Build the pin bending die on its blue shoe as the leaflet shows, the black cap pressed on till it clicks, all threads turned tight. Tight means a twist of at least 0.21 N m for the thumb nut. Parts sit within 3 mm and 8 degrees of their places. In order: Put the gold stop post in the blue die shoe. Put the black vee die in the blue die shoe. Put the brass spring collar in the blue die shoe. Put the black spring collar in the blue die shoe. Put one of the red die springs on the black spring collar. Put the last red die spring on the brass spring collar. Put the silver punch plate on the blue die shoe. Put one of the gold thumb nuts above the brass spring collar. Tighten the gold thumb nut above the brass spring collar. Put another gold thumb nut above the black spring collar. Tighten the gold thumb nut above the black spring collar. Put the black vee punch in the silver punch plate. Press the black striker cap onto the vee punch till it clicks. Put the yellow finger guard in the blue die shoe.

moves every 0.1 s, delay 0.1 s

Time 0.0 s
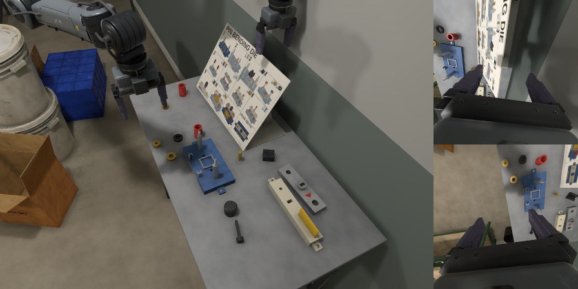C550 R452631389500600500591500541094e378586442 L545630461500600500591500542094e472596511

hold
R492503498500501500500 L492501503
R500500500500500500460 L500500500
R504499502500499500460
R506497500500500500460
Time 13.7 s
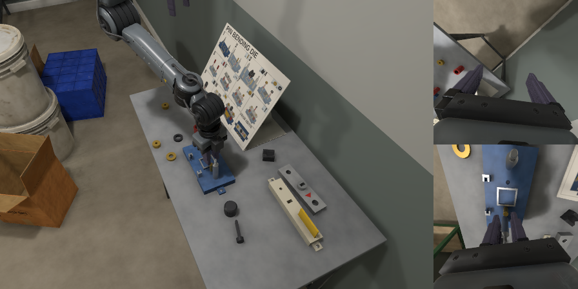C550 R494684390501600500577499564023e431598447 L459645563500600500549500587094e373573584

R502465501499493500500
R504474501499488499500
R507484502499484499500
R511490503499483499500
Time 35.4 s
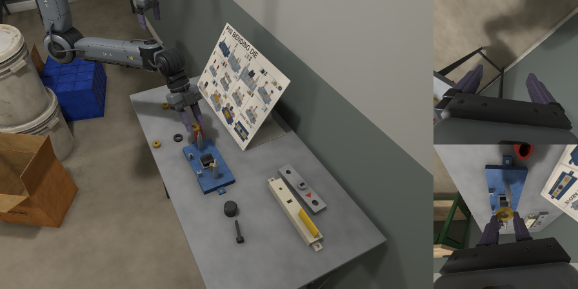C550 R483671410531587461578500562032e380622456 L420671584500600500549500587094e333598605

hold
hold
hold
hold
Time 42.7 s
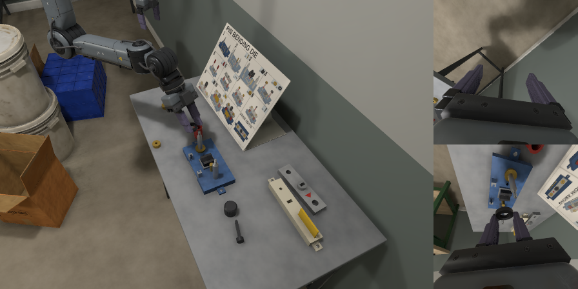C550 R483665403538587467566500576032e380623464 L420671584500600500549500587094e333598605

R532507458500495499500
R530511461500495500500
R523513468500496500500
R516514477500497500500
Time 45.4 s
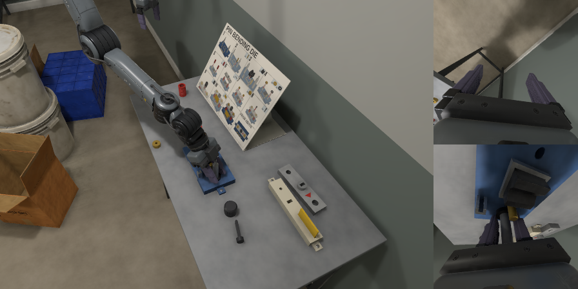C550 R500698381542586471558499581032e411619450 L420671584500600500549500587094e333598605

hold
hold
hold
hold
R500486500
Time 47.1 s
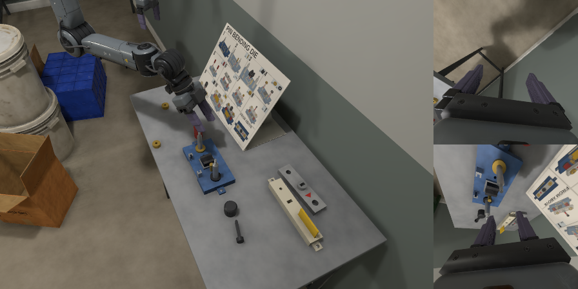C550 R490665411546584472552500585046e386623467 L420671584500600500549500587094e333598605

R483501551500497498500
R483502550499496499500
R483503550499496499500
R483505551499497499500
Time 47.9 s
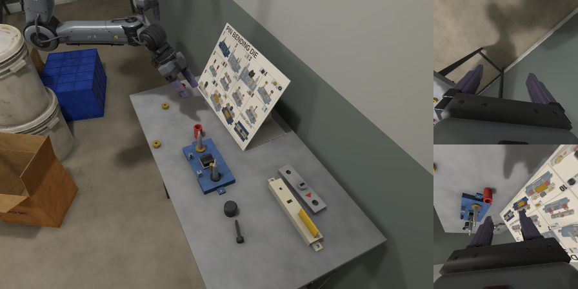C550 R475668456552581475544500590055e360618468 L420671584500600500549500587094e333598605

R484512549499497499500
R484514548499497499500
R484517548499497498500
R484522546499497498500
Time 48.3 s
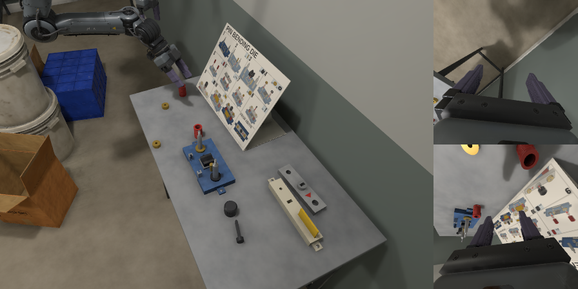C550 R468674478555580476540500592055e355616477 L420671584500600500549500587094e333598605

R486525542500497499500
R490526530500497499500
R494524517
R497515507
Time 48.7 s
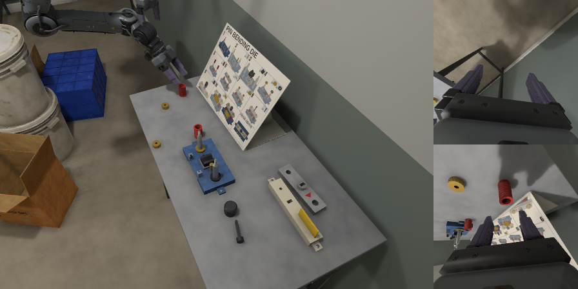C550 R462685494557579478536500593055e353614483 L420671584500600500549500587094e333598605

R500505502501499500500
hold
hold
hold
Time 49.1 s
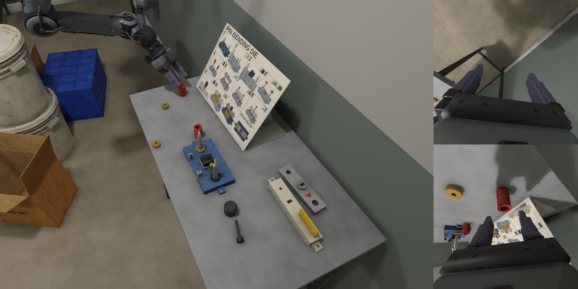C550 R462688495558579479535500594055e354614483 L420671584500600500549500587094e333598605

R500508501
R500516500499500500500
R500519500
R500518501500500500483
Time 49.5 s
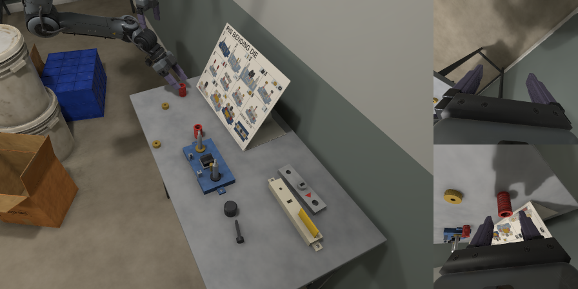C550 R462692495558579478535500594055e355615483 L420671584500600500549500587094e333598605

R500515500
R500510500
R500505500
hold
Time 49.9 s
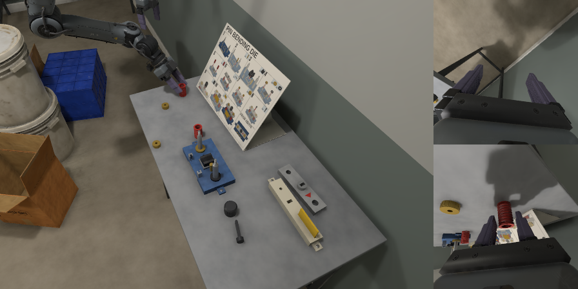C550 R462698495558579478535500594038e357615483 L420671584500600500549500587094e333598605

hold
R500499500500500500483
hold
R500500500
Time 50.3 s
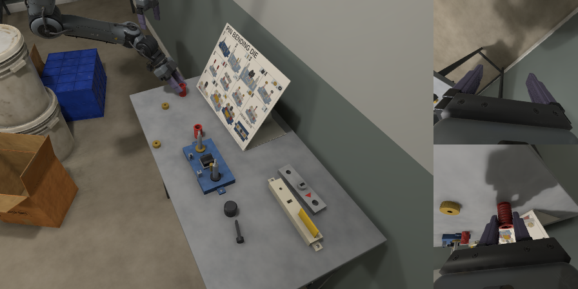C550 R462698495558579478535500594031e357616483 L420671584500600500549500587094e333598605

hold
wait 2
R500494500
R501487498
R503481491500501500500
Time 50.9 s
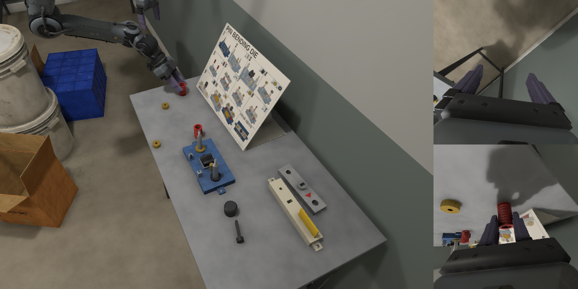C550 R462696495558579478535500594031e357615483 L420671584500600500549500587094e333598605

R506477481500502500500
R510475469500502500500
R513475460500503500500
R515476456500503500500
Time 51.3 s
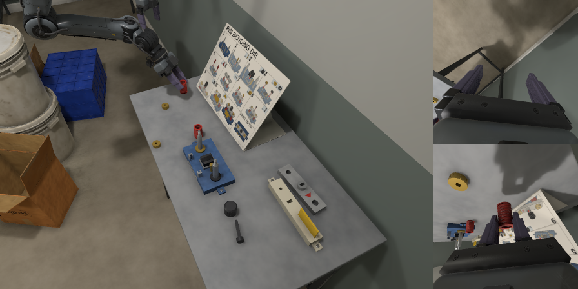C550 R465686485557579477537500593031e355615480 L420671584500600500549500587094e333598605

R515477455500503499500
R515479454499503499500e505504478
R515481454499503500500
R516482454500503500500
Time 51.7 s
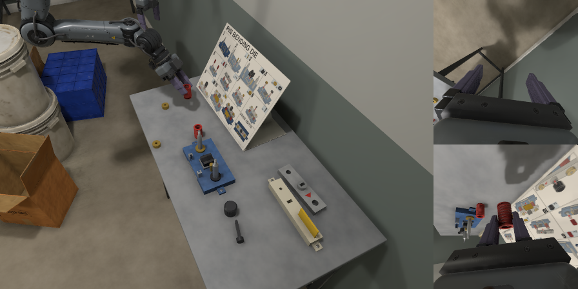C550 R472677465556579474542500591031e356616471 L420671584500600500549500587094e333598605

R515483454500503500500
R515483453500503500500
R515484452500503500500
R516485452500503499500
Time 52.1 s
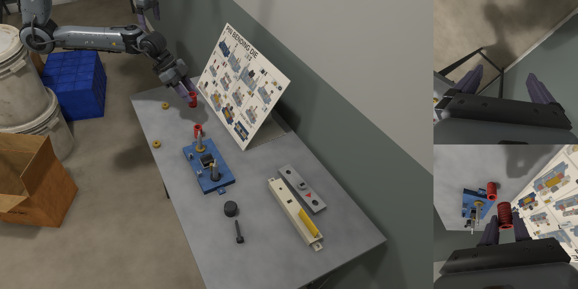C550 R478669444554579472546500589031e360618463 L420671584500600500549500587094e333598605

R516486452500503499500
R515487452500503500500
R515488452500503500500
R516490452500504500500
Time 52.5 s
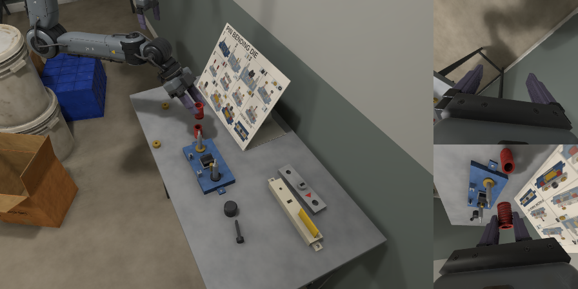C550 R485663423553579469550500587031e366620460 L420671584500600500549500587094e333598605

R516491452500504500500
R516492451500503500500
R515495451500503500500
R515501451499503500500
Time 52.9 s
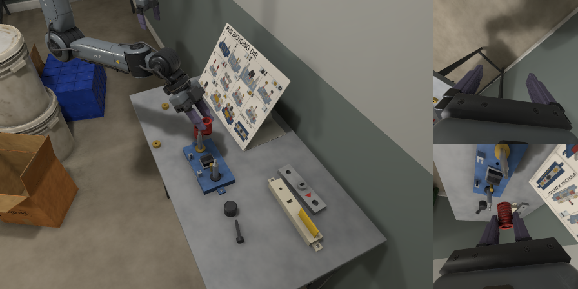C550 R492660401552579467554500584031e380622458 L420671584500600500549500587094e333598605

R515507454499503500500
R511514467
R506517481500502499500
R501512492
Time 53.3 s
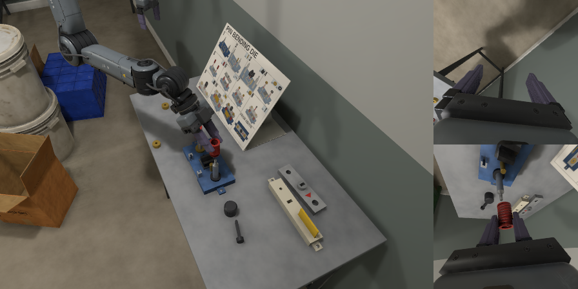C550 R498664384550579465557500582031e393622451 L420671584500600500549500587094e333598605

R500504498
hold
hold
hold
R500508500
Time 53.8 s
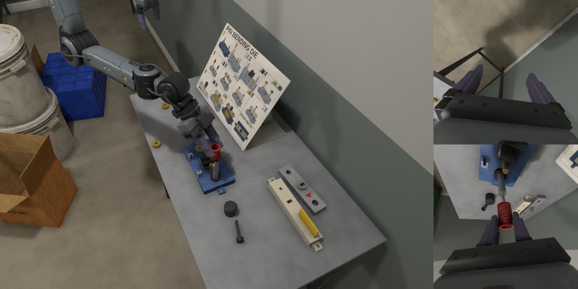C550 R498666383551578464558500581031e393622450 L420671584500600500549500587094e333598605

R500517500
R500519500
R500518500
R500521500
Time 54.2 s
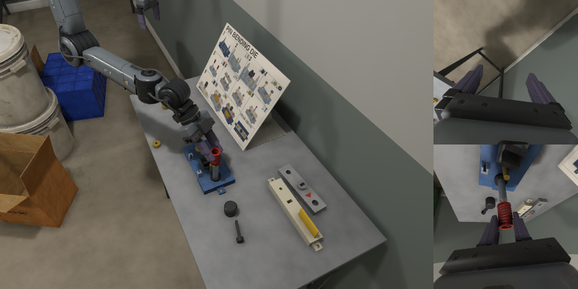C550 R498672383551578464558500581031e394621450 L420671584500600500549500587094e333598605

R500525500
R500528500
R500529500
R500523500
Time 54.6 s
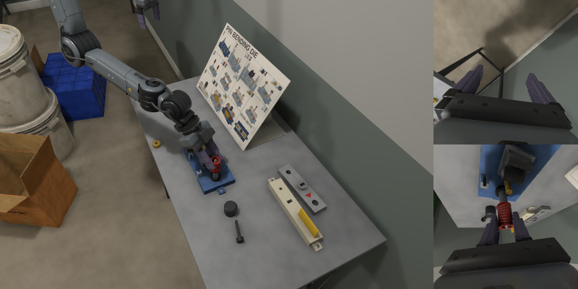C550 R498683383550578464558500581031e395621449 L420671584500600500549500587094e333598605

R500514500
R500506500
R500502500
hold
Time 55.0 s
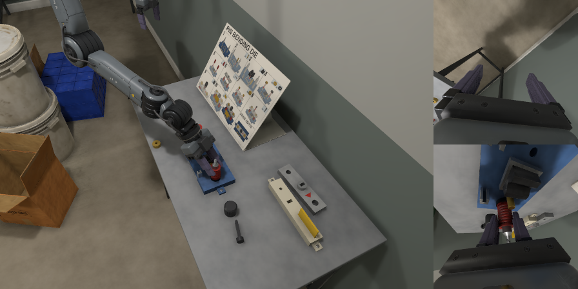C550 R498690383551578464558500581031e397621448 L420671584500600500549500587094e333598605

hold
R500500500500500501512
hold
R500500500500500500500
hold
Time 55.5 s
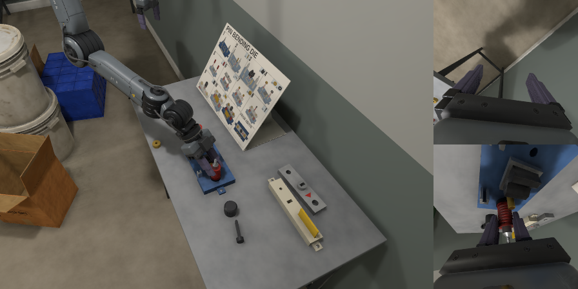C550 R498690383550579464558501581031e397621448 L420671584500600500549500587094e333598605

hold
hold
hold
hold
R500487500
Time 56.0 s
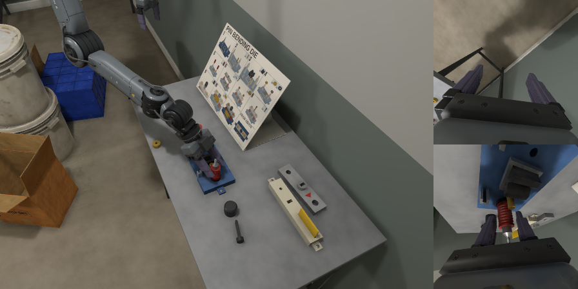C550 R498690383550579464558500581043e397621448 L420671584500600500549500587094e333598605

R500473501
R498467505501498501500
R496467512502497502500
R492468524502496503500
